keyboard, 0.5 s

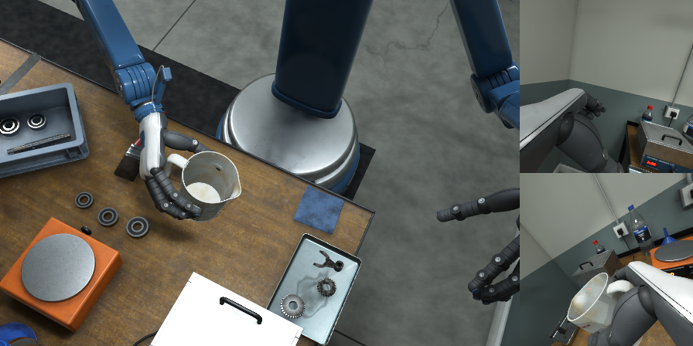R -48 1023 553, 83 41 -37, -41 0 -91, 104, tips 20 6 177, 30 131 178, 6 131 178, -18 129 172, -39 129 154. L 423 866 357, -76 60 -25, -8 29 95, 136, tips 21 15 175, 30 -148 177, 6 -149 178, -18 -150 173, -40 -147 146. Camera 2029, 6 86 50, 100 -7 0

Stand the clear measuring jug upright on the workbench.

R> a39 f27 w33 k5 l9 x15 thumb 1 0 0
